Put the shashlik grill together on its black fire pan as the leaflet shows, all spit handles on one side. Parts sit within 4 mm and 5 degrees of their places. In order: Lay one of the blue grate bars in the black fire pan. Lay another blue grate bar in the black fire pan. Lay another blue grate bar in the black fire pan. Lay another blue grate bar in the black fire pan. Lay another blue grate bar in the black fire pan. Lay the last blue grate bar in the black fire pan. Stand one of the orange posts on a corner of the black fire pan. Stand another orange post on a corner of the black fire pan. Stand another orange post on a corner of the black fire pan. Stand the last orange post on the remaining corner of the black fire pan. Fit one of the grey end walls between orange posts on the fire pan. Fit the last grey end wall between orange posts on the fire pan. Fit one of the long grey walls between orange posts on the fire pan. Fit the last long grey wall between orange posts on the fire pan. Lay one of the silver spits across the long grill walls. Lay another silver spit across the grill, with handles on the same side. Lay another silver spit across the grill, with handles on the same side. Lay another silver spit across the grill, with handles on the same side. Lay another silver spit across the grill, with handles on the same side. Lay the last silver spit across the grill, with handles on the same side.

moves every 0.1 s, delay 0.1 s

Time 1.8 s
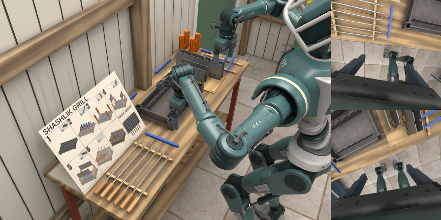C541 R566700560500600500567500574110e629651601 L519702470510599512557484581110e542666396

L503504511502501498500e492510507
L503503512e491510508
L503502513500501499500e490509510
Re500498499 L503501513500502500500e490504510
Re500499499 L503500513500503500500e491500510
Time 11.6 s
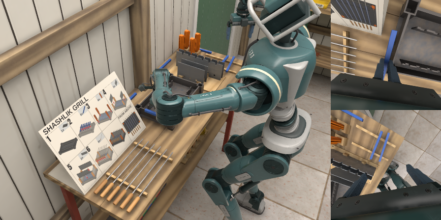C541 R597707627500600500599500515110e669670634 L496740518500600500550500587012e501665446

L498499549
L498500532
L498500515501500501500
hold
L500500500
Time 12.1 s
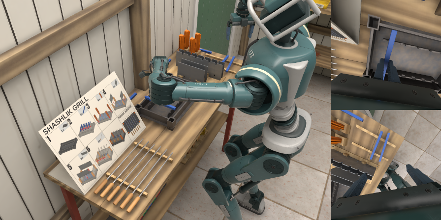C541 R597706626500600500599500515110e669669634 L496740534499600500551500586012e499665461

hold
hold
hold
L500506499500500499500
L500512498500500498500
L500512498
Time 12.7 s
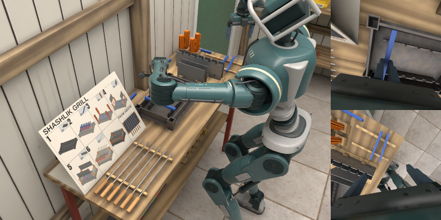C541 R597706626500600500599500515110e669669634 L496743533501600500551499586012e499666461

L500509499
L500508500
L500507500
L500504500
hold
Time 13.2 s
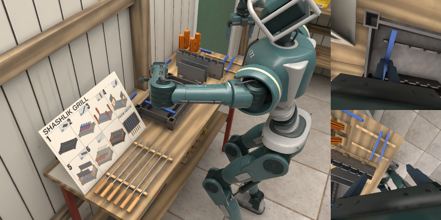C541 R597706626500600500599500515110e669669634 L496747533501600500551499586012e498669462

hold
L500500500500500500526
hold
hold
hold
hold
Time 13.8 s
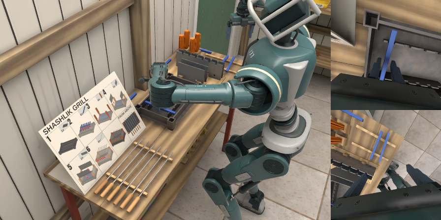C541 R597706626500600500599500515110e669669634 L496747533501600500551499586036e498669462

hold
L500498500
L500486500
L499473501501499500500
L491467506501493500500
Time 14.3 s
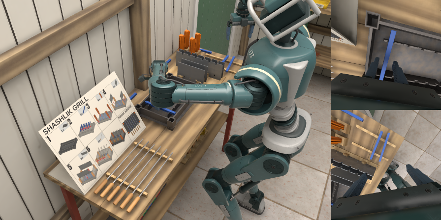C541 R597706626500600500599500515110e669669634 L495741533501600501550499587038e499666460

L482468511502485499500
L475480515503476499500
L471493516504469499500
L471499516505466500500e499500514
L472500516505465500500e500499512
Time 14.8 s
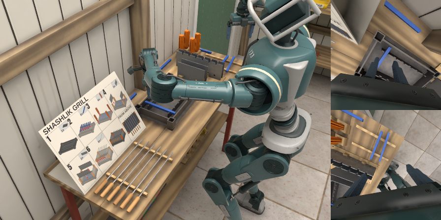C541 R597706626500600500599500515110e669669634 L482732541501600507505493600038e499664465

L473499515505465501500e500501512
L473500514504465502500e500503514
L473500514504465503500e501500514
L472500514505464503500e501499516
L470500515504464504500
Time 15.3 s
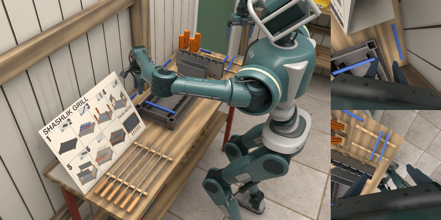C541 R597706626500600500599500515110e669669634 L467732549491599513442484580038e499664473

L469503516503467504500
L472515514503474503500
L478526511502483502500
L488530506501492502500
L497525502
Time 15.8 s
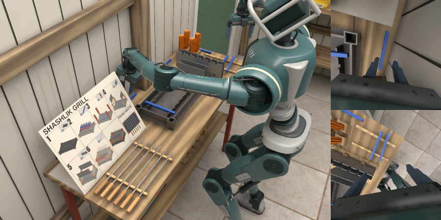C541 R597706626500600500599500515110e669669634 L454742556482598510415479548038e501671487

L500514499
L500505500500500500500
hold
hold
hold
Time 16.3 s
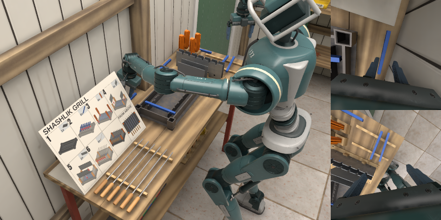C541 R597706626500600500599500515110e669669634 L454745556482598510415479548038e501674487

hold
L500510500500501500482
L500521501
L500525501e502512508
L499522500e502510507
L500518500e502509505
